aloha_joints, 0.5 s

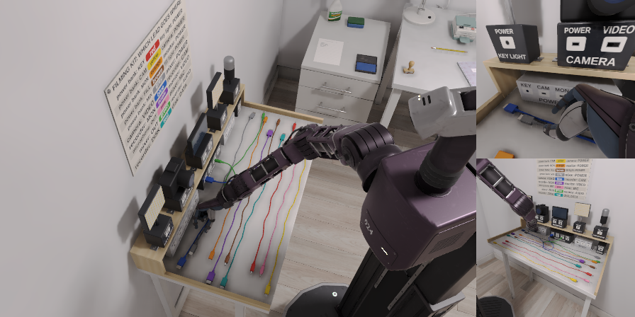R joints -9 47 -18 72 32 -6 76, 423 -392 824, 44 47 -76, 70 -71 -4, 12, tips 13 22 105, 13 57 106, 6 37 62, -8 34 56, -18 33 50. Torso joints 823. Base. Camera 555 289 2048, -22 -58 -78, -93 36 0
[-0.150, 0.824, -0.315, 1.262, 0.564, -0.101, 1.322, 0.15, 0.013, 0.022, 0.105, 0.013, 0.057, 0.106, 0.006, 0.037, 0.062, -0.008, 0.034, 0.056, -0.018, 0.033, 0.050, 0.823, 0.000, 0.000, 0.000]

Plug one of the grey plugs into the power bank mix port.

[-0.004, 0.708, -0.365, 1.172, 0.516, -0.151, 1.269, 0.15, 0.012, 0.022, 0.105, 0.013, 0.057, 0.105, 0.006, 0.037, 0.062, -0.008, 0.034, 0.056, -0.018, 0.032, 0.050, 0.823, 0.000, 0.000, 0.000]
